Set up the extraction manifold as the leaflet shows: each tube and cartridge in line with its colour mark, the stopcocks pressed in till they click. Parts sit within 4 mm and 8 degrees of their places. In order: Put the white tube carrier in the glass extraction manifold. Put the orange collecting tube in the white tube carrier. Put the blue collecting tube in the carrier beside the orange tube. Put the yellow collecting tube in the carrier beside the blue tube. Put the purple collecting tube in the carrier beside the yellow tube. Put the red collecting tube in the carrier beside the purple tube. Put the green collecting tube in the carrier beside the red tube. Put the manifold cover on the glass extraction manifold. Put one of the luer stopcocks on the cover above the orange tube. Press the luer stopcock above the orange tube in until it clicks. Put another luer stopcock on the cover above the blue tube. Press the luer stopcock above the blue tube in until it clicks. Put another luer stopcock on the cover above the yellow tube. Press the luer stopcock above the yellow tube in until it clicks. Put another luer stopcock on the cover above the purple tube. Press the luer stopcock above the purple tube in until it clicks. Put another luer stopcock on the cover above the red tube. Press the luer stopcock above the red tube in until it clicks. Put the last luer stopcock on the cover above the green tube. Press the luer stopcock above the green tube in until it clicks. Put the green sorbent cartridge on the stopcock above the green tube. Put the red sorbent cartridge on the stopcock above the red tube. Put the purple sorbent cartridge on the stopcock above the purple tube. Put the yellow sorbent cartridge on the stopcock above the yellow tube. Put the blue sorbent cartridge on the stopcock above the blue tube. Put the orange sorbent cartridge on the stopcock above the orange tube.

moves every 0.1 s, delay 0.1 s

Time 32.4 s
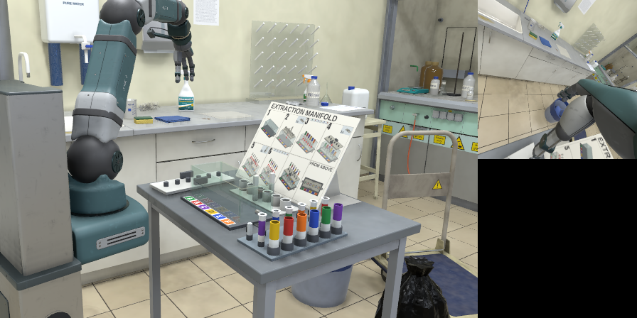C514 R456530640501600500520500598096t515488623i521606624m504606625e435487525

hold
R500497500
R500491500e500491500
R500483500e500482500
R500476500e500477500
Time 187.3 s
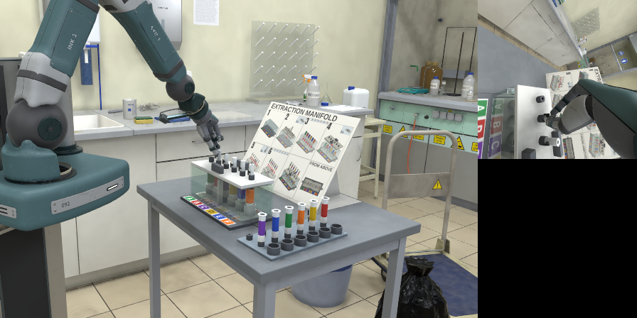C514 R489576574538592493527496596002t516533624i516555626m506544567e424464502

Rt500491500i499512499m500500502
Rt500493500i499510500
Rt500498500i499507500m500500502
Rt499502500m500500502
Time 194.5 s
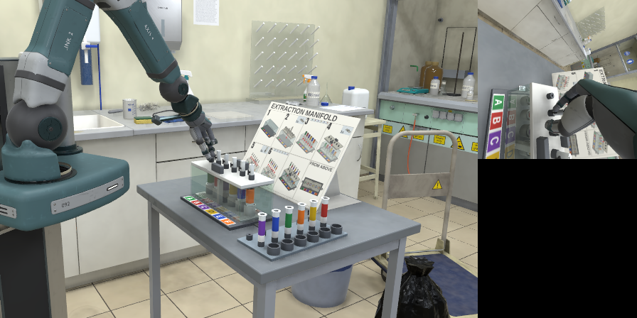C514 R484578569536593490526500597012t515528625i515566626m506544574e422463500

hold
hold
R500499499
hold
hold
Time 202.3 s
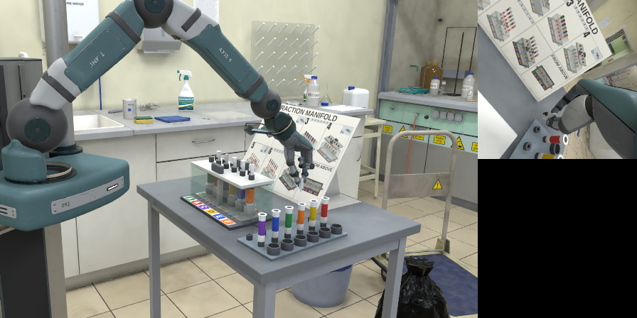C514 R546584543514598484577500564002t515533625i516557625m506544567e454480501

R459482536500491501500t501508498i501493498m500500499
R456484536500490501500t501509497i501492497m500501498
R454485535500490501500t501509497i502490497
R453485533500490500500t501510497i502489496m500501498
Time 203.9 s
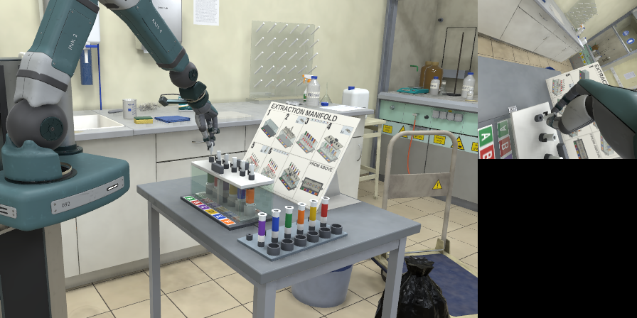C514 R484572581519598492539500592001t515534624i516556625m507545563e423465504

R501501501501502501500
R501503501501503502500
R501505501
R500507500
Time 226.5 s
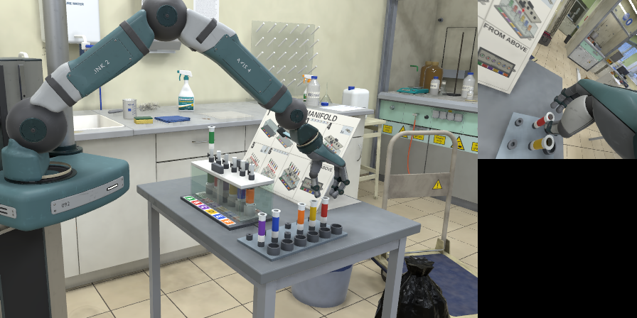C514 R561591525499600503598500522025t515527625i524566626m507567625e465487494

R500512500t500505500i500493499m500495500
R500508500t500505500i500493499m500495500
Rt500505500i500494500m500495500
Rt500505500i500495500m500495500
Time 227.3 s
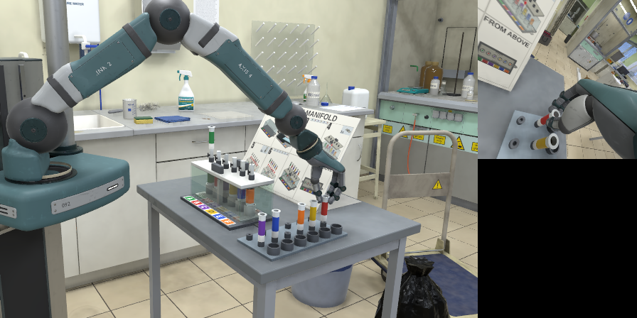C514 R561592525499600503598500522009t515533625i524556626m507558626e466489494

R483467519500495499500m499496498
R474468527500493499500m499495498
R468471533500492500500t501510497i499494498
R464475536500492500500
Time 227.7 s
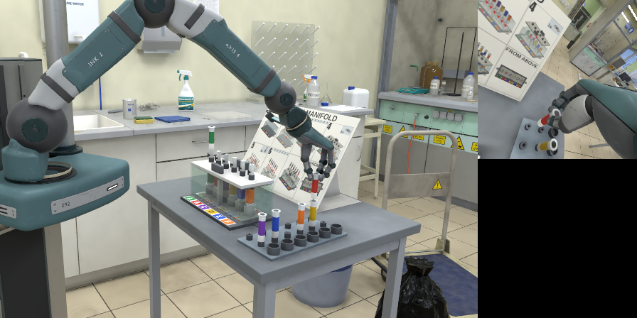C514 R553580533501600503596498529007t515536624i524556626m506559625e458481495

R462478536500491500500t501511497i498493498m500494498
R459481535500491499500t502513496i498492497m500494497
R458482534500490499500t502515495
R456482533500490499500m500494497
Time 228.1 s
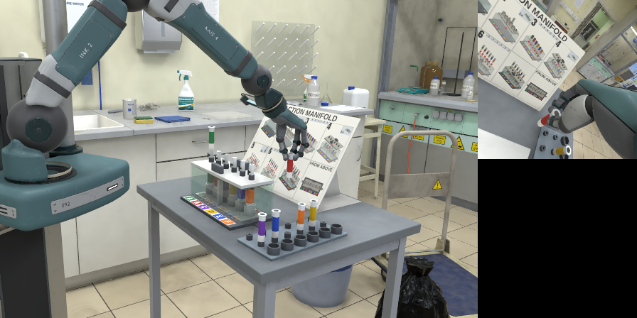C514 R538571548501600503591497541007t515535624i524555626m506558625e446473498

R455481532500490500500
R454481530500491500500
R452481528501490500500
R451482526501490499500
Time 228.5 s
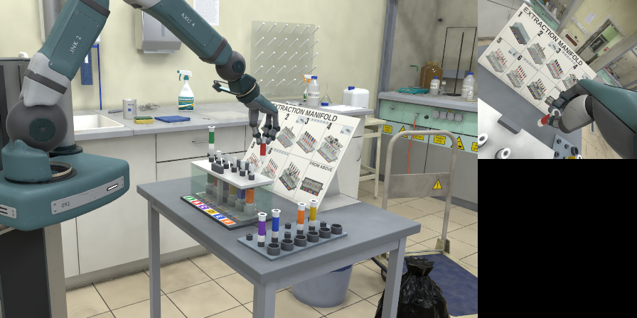C514 R519563560502600503584496554006t515536624i524555625m506558625e434467498

R450483524500490499500
R450485521500490500500
R453488518500490500500
R462496514500492500500
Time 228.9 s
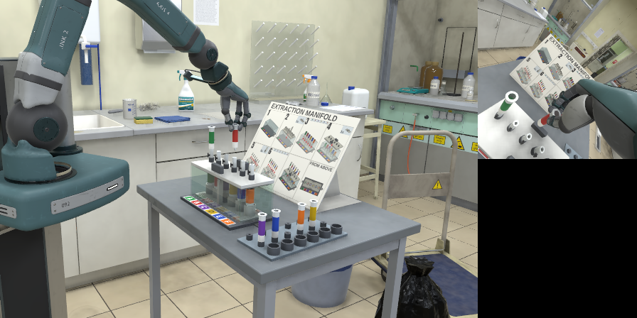C514 R499556569503600504575495565006t515536624i524555625m506558625e422462495

R473503510501495500500
R486504506
R495501502500499500500
hold
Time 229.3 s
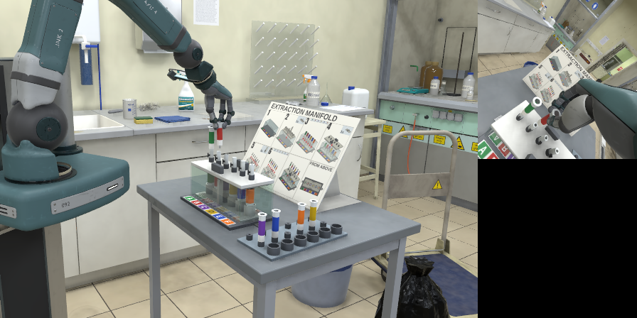C514 R490556572504600505571494570006t515536624i524555625m506558625e417460493

hold
R500503501500501502500
R500505501499501503500
R500507501
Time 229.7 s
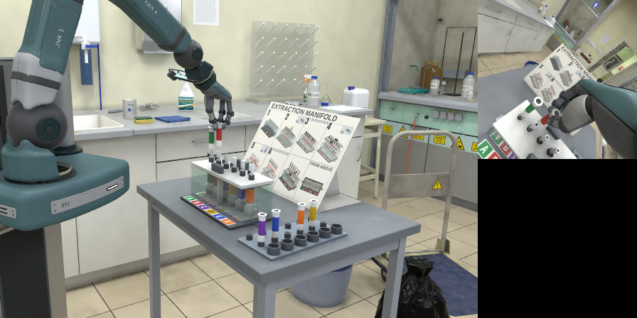C514 R490557572502600505571495570006t515536624i524555625m506558625e418460493

R500507501
R500505500
hold
R500501499
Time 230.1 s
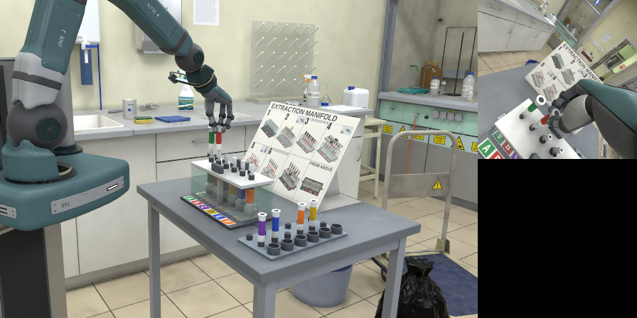C514 R490559573501600504572496570006t515536624i524555625m506558625e419461494

hold
Rt502511497i498494498m500495498
Rt501504499i499498499m500498499
R500500500t500499500i500501500m500501500
Rt500497500i500503500m500503500
Rt500495500i500505500m500505500
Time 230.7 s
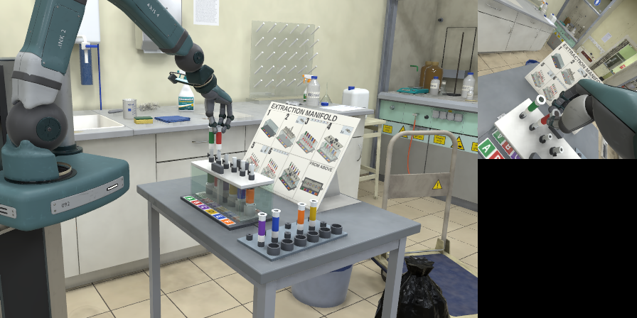C514 R490560573501600504572496570008t515535624i524556625m507559625e419461494

Rt500489500i501514500m500512500
Rt500491500i500513500m500510500
Rt500495500i500508500m500505500
Ri499501500
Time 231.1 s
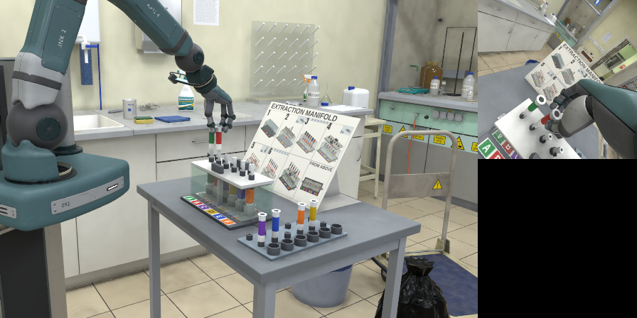C514 R490560573501600504572496570028t515526625i525568626m507569625e419461494

hold
R500499500
R500494500
R500488499
R498486498499499500500
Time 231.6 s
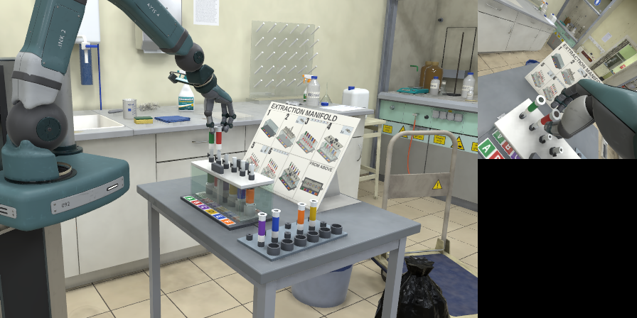C514 R490559573501600504572496570029t515525625i524569626m507569625e419461494

R496487496498498501500
R493492493497498501500
R490496490497498501500
R492499492
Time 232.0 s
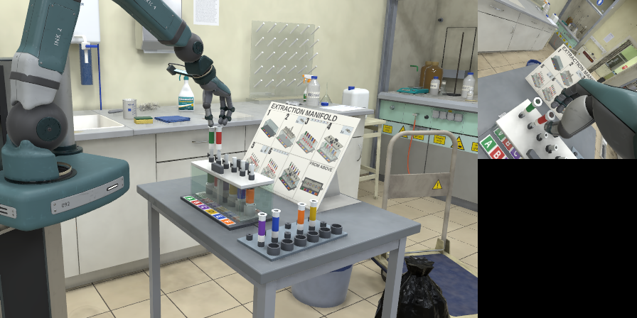C514 R488554571501600501570499571029t515525625i524569626m507569625e416460491

hold
R500500500
hold
hold
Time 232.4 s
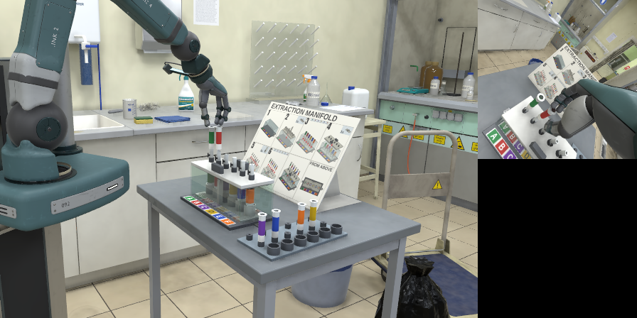C514 R486554569500600500570500572029t515525625i524569626m507569625e415459490

R500502499
R500504499
R500508500
R500511500
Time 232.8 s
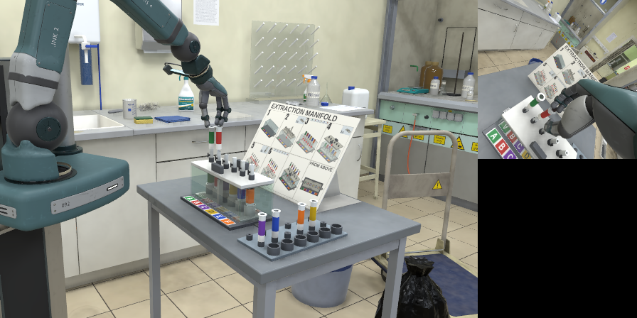C514 R486554569500600500570500572029t515525625i524569626m507569625e415460490

R500513499
R501514499
R501511499
Ri501503501m500501501
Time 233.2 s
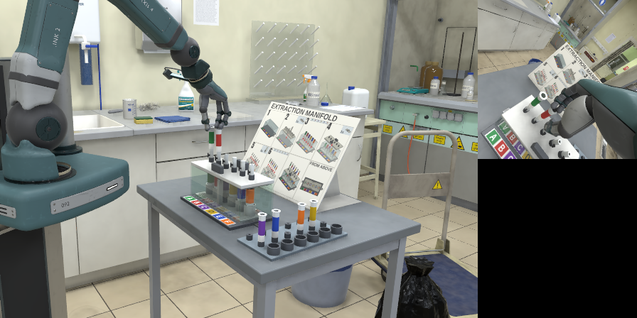C514 R487557569501600501570499572028t515525625i523567625m506568624e416460491

hold
Ri501504501m500502502
R500509498i501505502
R499506498m500503502
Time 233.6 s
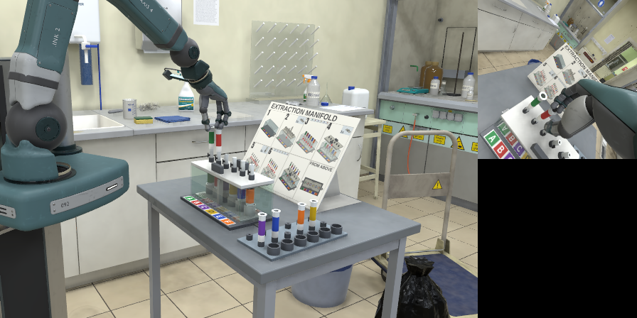C514 R487557569502600502570498572027t515525625i524566625m506567624e416460491

R499501498i501506502
R499497498
R501493498499501501500
R507490492500504501500i500500499
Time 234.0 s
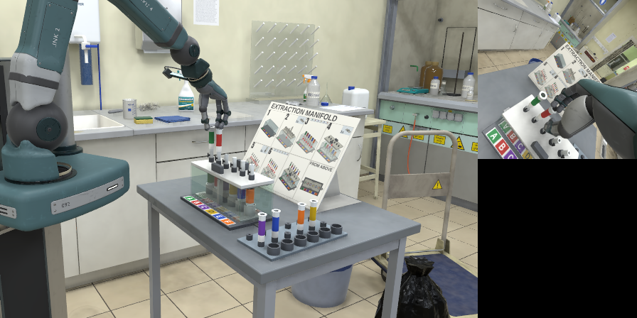C514 R486556569500600500570500572032t515525625i524572627m506570626e415460491

R515491483501507501500i499497499m500499499
R524501471501511501500
R530511462502514502500m500499499
R532517456502516502500
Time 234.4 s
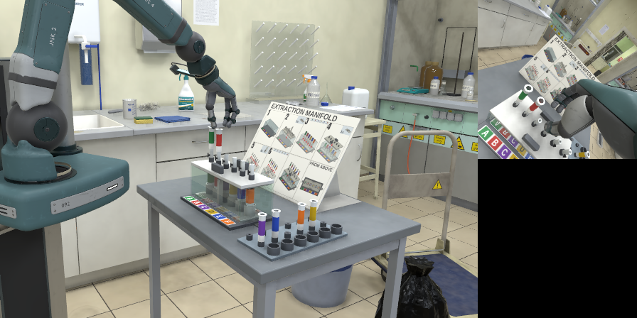C514 R493555560499600502578500563030t515525625i524570626m506569625e415459488

R532519454502516501500
R530522452502516501500
R528523451502516501500
R525523449502516500500
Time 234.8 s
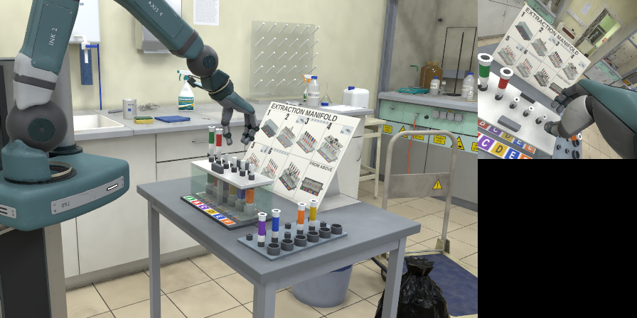C514 R505563543497600506590500543030t515525625i524569626m506569625e419460487

R523522447502515500500
R520522446501516500500
R518523446502516501500
R516524446502516500500
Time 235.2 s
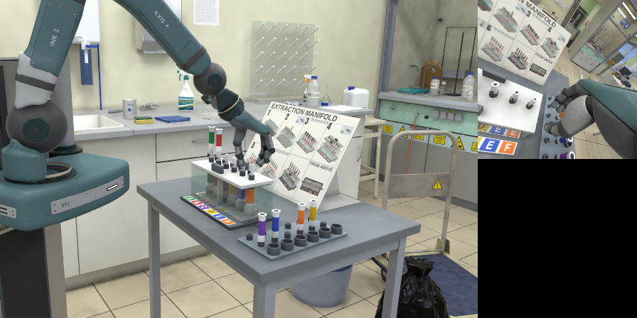C514 R514572522498600509598500522030t515525625i524569626m506569625e425461486

R513525446502516500500
R510527447502515500500
R508527451501514500500
R505524463501510500500
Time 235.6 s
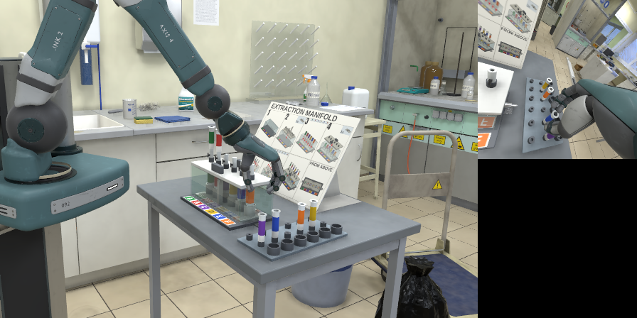C514 R519583502500599513600500499030t515525625i524569626m506569625e432463483

R502520476501507500500
R500512487
hold
hold
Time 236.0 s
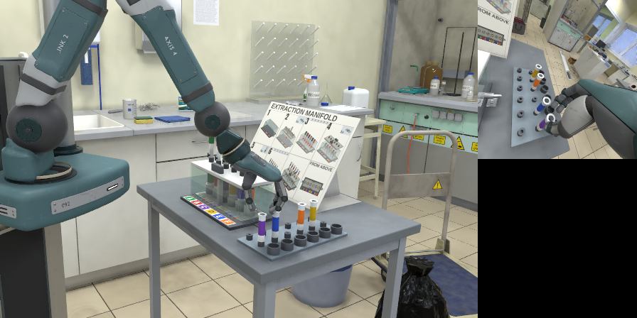C514 R519589494501599514600500491030t515525625i524569626m506569625e439466481

hold
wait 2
R500506499t500505500i500494500m500495500
R500511499
R500514500t500505500i500494500m500495500
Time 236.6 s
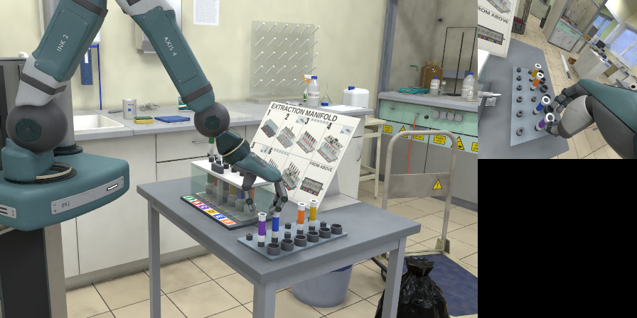C514 R519590493501599514600500491028t515525625i524568626m506568625e440466480

R500513500500500500500t500505500i500494500m500495500
R500508500t500504500i500494500m500495500
Rt500505500i500494500m500495500
Rt500505500i500494500m500495500
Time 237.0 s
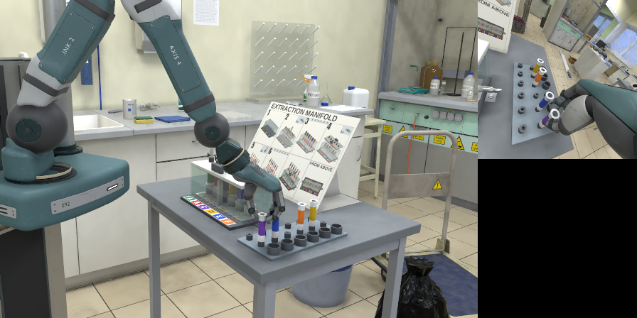C514 R519595493501599514600500491016t515531625i524561626m506562625e444468481

Rt500500499i500499500m500495500
Rt500502499i500497499m500499500
R500498500t501508498i499495498m500498499
R500490500t502514496i499493497m500497497
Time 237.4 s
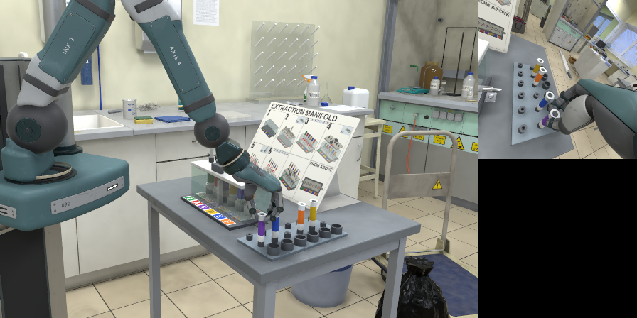C514 R519595493501599514600500491011t515532625i524558626m507557626e444468481

R500480500t502517495i498492497m499494497
R499467502500499500500i498492497
R500457506499497499500
R499452514499495499500m500494497
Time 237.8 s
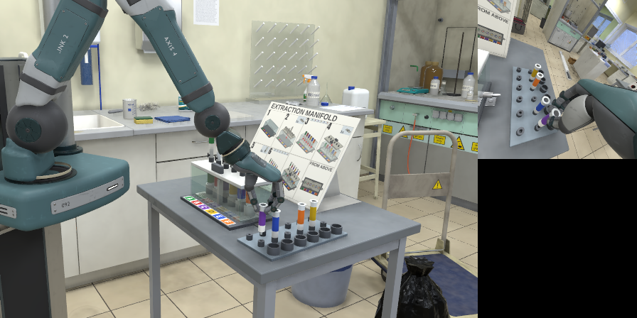C514 R520587494501599514600500491007t515535624i524556625m506558625e437465480

R499452522499493499500
R498456532499491500500
R496462540499489500500
R493471547499487499500
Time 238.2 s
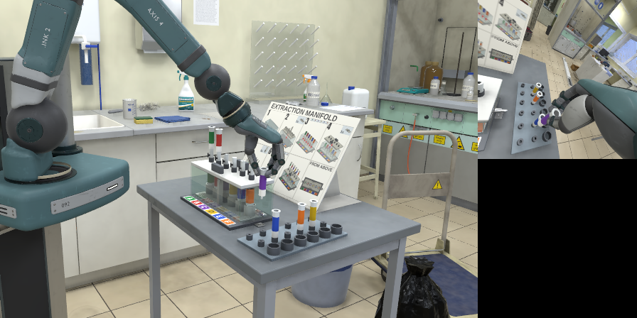C514 R519568502501599512600499501007t515535624i524556625m506557625e423460480

R491478552499485498500
R488485554499485499500
R485489555499485499500
R482493556499485499500
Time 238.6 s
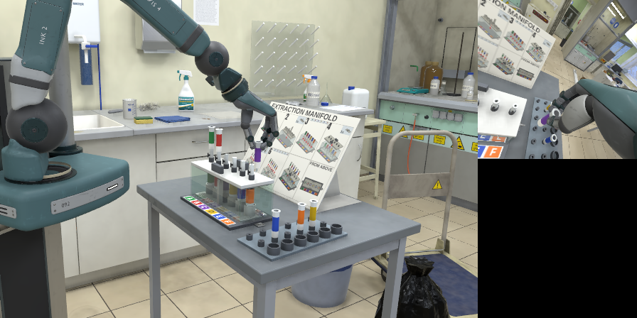C514 R516558521501600510598497521007t515535624i524556625m506557625e418459482

R479494556499485498500
R476495555499485498500
R474495553500485498500
R472498551500485499500
